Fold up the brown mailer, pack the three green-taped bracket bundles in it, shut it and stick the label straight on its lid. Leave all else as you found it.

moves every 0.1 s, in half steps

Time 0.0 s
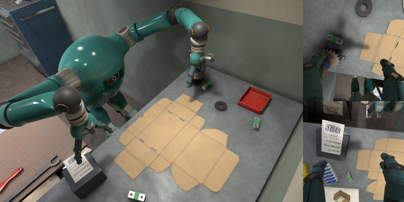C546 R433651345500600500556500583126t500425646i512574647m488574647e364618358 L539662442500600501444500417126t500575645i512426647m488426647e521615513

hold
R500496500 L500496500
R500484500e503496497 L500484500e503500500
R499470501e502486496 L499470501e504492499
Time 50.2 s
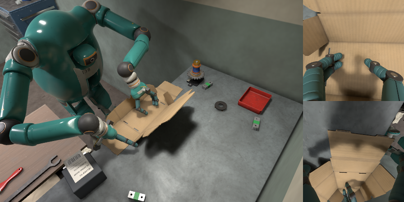C546 R443688374520592534413500550126t500399626i512602629m488602629e358637354 L479687417538589477435509425053t500535644i512465647m488465646e474635502

R511516538505512496500 Lt500515503
R518508537511520494500
R524504532513524494500i500493504m500493504
R527492520512518495500i500487508m500486509
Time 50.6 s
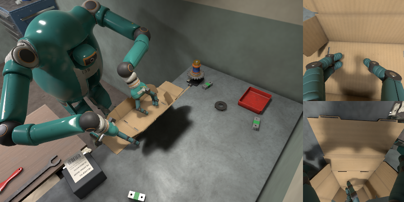C546 R446690381528589536420501560126t500398626i512600630m488602628e356640355 L480687416539589478435509425049t500532645i512465647m488465646e474635502

R523484509506512498500i500488507
R517482504502508499500i500489507m500487509
R507480499i500489508m500489508 Lt500521502
R501478494500504500500i500488508m500487509
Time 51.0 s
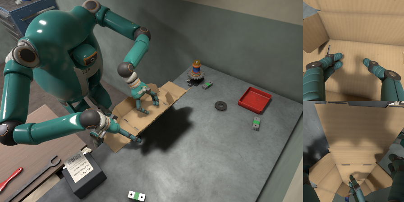C546 R449687383531587537423500564126t500398626i512587638m488589638e357639355 L480687417539589478435509424049t500532645i512465647m488465646e474635502

R498480494502504499500i500487507m500486508 Lt500521502
R502484496503502497500i500486504m500485505
R503486497503500497500i500488502m500486503 Lt500521502
R507492502506500498500i500494501m500502500
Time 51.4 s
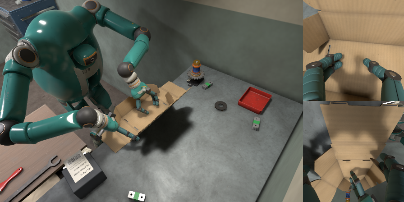C546 R449682383533587538424501565126t500398626i512571646m488572646e356638354 L480687417539589478435510424050t500532645i512465647m488465646e474635502

R509498505507500496500i500495500 Lt500522502
R511500507508500494500t500501502i500498501m500496501
R509500505508500494500t500510508i500489503m500482504
R511500507508500494500t500519512i500481503m500473504
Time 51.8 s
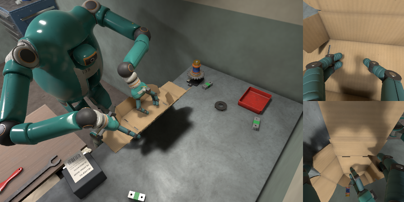C546 R450681385536583543424500565126t500401628i512563648m488569647e356639355 L480687417539589478435510424050t500532645i512465647m488465646e474635502

R514500507508502494500t500523512i500477502m500473503 Lt500523501
R515500511509502495500t500518509i500483501
R517502517509500495500t500520509i500485498m500482499
R523502525508500494500t500519508i500488497m500485497 Lt500523502
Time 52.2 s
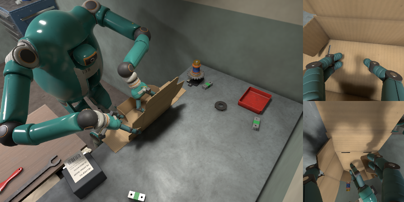C546 R453680388540579547424500565100t500424642i512539650m488543650e356642356 L480687417539589478435510424051t500533644i512465647m488465646e474635502

R528504531508500494500t500531510i500479493m500477493
R530504533506500495500t500525504i500482495m500481494
R528502531505498496500t500515501i500490498m500490498 Lt500523502
R526500541t500508499i500500501m500500501 Lt500524502
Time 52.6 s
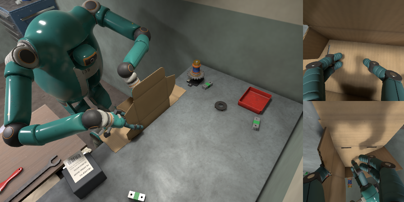C546 R458681391545574550426500567061t500442647i512519644m488521644e359645357 L480687416539589478435510425049t500531644i512465647m488465646e474635502

R523498541t500503499i500505502m500505502
Rt500501500i500506502m500506502 Lt500526502
R503494510t500500501i500505501m500505501
R487492490494494502500t500500501i500504501m500504501
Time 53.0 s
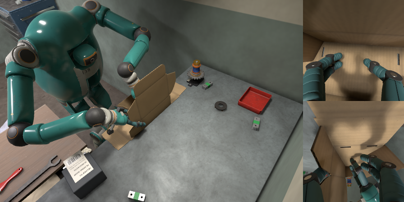C546 R460681395545573551426499567070t500438646i512525646m488525646e361646358 L480687417539589478435510425051t500533644i512465647m488465646e474635502

R470490470489494506500t500501500m500504500 Lt500525502
R452488451483496511500t500507501i500506501m500507501
R440488443480498517500t500515500i500512500m500512500 Lt500523502
R429488445475500520500t500518500i500514500m500513501
